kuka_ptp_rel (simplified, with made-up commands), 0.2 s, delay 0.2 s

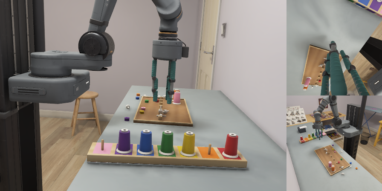R joints -8 13 6 133 -13 48 9, 460 0 123, 0 -1 -100, -44 -90 1, 46. Torso joints 710. Base. Camera 431 -923 335, -5 97 -22, 100 6 5

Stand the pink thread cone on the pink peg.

PTP_REL {A1 -4.16, A2 -3.21, A3 2.94, A4 -4.03, A5 -0.38, A6 1.30, A7 -0.25}
